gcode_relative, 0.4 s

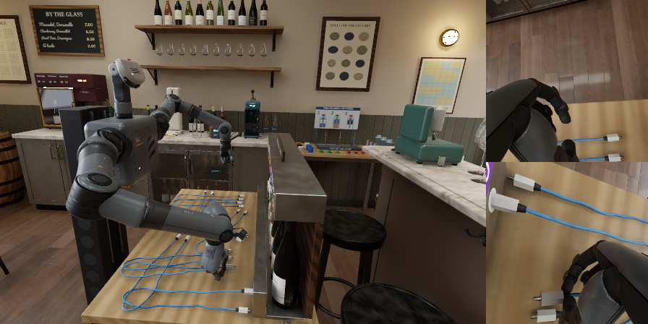R 489 -254 33, 23 60 -77, -42 -65 -64, 0, tips 15 36 107, 24 52 109, 6 45 63, -14 43 56. L 428 468 183, 36 -48 -80, 41 -69 60, 11, tips 17 -27 107, 26 -65 109, 6 -44 75, -13 -40 67. Base. Camera 601 -997 636, -7 96 -28, 100 8 2

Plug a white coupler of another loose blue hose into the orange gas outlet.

T1 G91 G1 X11.3 Y0.0 Z-1.1 A-0.1 B0.7 C-1.0 S0.0
T1 M100 (thumb) 0.0 -4.0 3.1
T1 M100 (index) 0.0 4.1 3.1
T2 G91 G1 X0.0 Y0.0 Z0.0 A0.0 B0.0 C0.0 S11.3
